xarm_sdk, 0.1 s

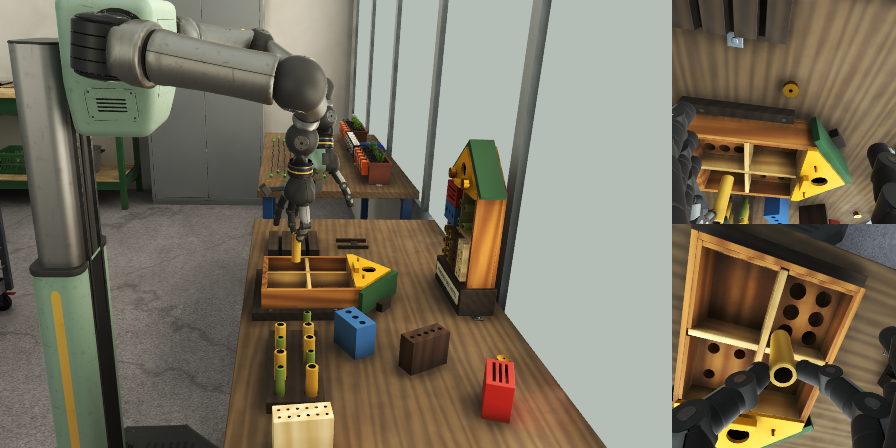R 425 -10 169, -3 8 -100, -37 93 8, 17, tips 0 -19 145, 23 78 145, 0 16 146, -23 85 142. L 504 200 181, 2 -31 -95, 100 6 0, 126, tips 0 75 145, 23 -74 147, 0 -74 147, -23 -74 147. Base. Camera 380 -1327 659, 10 94 -33, 100 -9 4
right.set_servo_cartesian([424.7, -9.7, 169.3, 175.3, -0.3, -158.5])
right.set_gripper_position(112)
right.move_thumb(0.0, -18.8, 144.8)
right.move_index(23.0, 77.5, 144.7)
right.move_middle(0.0, 15.6, 146.4)
right.move_ring(-23.0, 85.4, 142.2)
left.set_servo_cartesian([504.3, 199.7, 181.1, -179.8, 17.8, 93.5])
left.set_gripper_position(850)
left.move_thumb(0.0, 75.4, 144.8)
left.move_index(23.0, -74.0, 147.0)
left.move_middle(0.0, -74.5, 146.9)
left.move_ring(-23.0, -74.0, 146.8)
base.move(0.0, 0.0, 0.0)

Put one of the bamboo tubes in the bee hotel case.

right.set_servo_cartesian([430.4, 33.4, 162.8, 175.1, 0.0, -158.5])
right.set_gripper_position(14)
right.move_thumb(0.0, -8.5, 141.5)
right.move_index(23.0, 77.6, 144.6)
right.move_middle(0.0, -0.7, 139.8)
right.move_ring(-23.0, 83.6, 142.3)
left.set_servo_cartesian([504.1, 199.9, 181.2, -179.8, 17.7, 93.5])
left.move_thumb(0.0, 75.8, 144.6)
left.move_index(23.0, -73.3, 147.2)
left.move_middle(0.0, -74.3, 146.9)
left.move_ring(-23.0, -73.9, 146.9)
base.move(0.0, -0.1, 0.0)
